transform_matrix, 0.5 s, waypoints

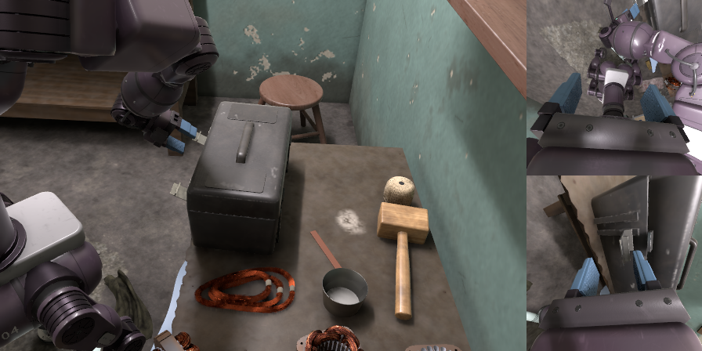R 584 14 104, 64 -52 -56, 37 -44 82, 55. L 488 80 580, 0 0 -100, 0 -100 0, 94. Camera -26 -896 857, 55 55 -63, 73 -69 4
right matrix: 0.676 0.367 0.638 0.584 0.732 -0.436 -0.524 0.014 0.086 0.821 -0.564 0.104; gripper: 0.055
left matrix: 1.000 0.001 0.000 0.488 0.001 -1.000 0.000 0.080 0.000 0.000 -1.000 0.580; gripper: 0.094

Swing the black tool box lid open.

right matrix: 0.676 0.367 0.638 0.562 0.732 -0.435 -0.525 0.004 0.085 0.822 -0.563 0.117; gripper: 0.084
